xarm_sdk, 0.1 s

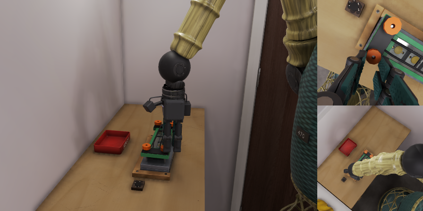R 551 -70 982, 1 0 -100, -1 -100 0, 24. Camera 631 663 1364, -5 -94 -34, -100 5 1
arm.set_servo_cartesian([551.3, -69.7, 982.0, -179.7, -0.5, -0.3])
arm.set_gripper_position(183)

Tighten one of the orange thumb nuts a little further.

arm.set_servo_cartesian([552.8, -65.8, 981.8, -179.7, -0.5, -11.8])
arm.set_gripper_position(108)
